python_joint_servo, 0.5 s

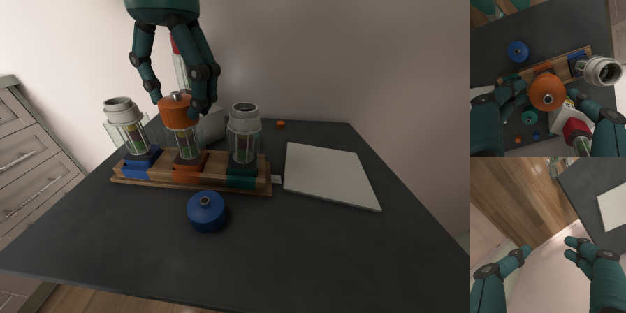R joints 79 92 -62 108 103 -89 -34, 415 -373 230, 2 3 -100, 35 94 4, 51, tips 0 -35 145, 12 34 147, -12 34 146. L joints 82 65 -66 119 94 -92 -26, 375 190 157, -7 4 -100, 15 99 3, 65, tips 0 41 145, 12 -40 147, -12 -40 147. Torso joints 479. Base. Head 20 40. Camera 188 29 243, 72 26 -64, 34 -94 0
right.servo_j([1.387, 1.610, -1.077, 1.888, 1.799, -1.550, -0.590])
right.gripper.move(0.051)
right.move_thumb(0.000, -0.035, 0.145)
right.move_index(0.012, 0.034, 0.147)
right.move_middle(-0.012, 0.034, 0.146)
left.servo_j([1.430, 1.135, -1.155, 2.082, 1.645, -1.612, -0.462])
left.gripper.move(0.065)
left.move_thumb(0.000, 0.041, 0.145)
left.move_index(0.012, -0.040, 0.147)
left.move_middle(-0.012, -0.040, 0.147)
torso.move(0.479)
base.move(0.000, 0.000, 0.000)
head.move(0.350, 0.699)

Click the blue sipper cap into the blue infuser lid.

right.servo_j([1.388, 1.609, -1.077, 1.889, 1.798, -1.551, -0.587])
right.gripper.move(0.052)
right.move_middle(-0.012, 0.034, 0.147)
left.servo_j([1.477, 1.262, -1.071, 2.080, 1.768, -1.689, -0.556])
left.gripper.move(0.066)
left.move_thumb(0.000, 0.042, 0.145)
left.move_index(0.012, -0.041, 0.147)
left.move_middle(-0.012, -0.041, 0.147)
